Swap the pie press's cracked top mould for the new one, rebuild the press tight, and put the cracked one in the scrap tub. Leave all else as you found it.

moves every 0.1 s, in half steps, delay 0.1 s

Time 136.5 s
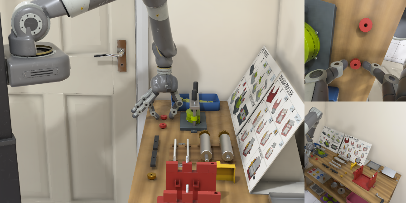C519 R513680747500600500401500488036t500469676i530623659m500528678r470624657e491536687

Ri500502498
hold
hold
hold
R499498502
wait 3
Rt500504500i500502498m500496500
hold
Rm500496500
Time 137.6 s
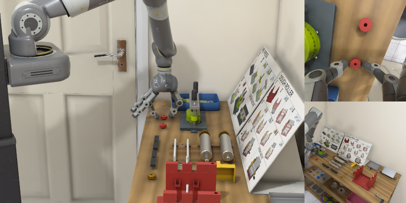C519 R513680747500600500401500488033t500470675i530622659m500527678r470625657e491535687

Rt500504500m500496500
Rt500504500m500496500
Rt500504500m500496500
Rt500499500m500499500
Rt500503499i500501499m500494498r500498502
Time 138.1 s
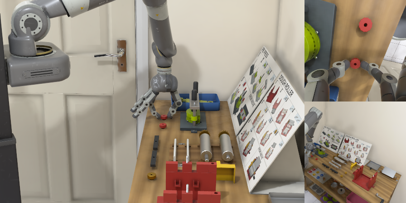C519 R513680747500600500401500488024t500475676i530622660m500523678r470625657e491535687

Rt500507497i500498502m500487495r500493506
Rt500511497i500494505m500483494
R500488500t500511497i500492506m500485495r500492506
R500464500t500511497i500491507m500485495r500492506
R500434500i500493505r500492506
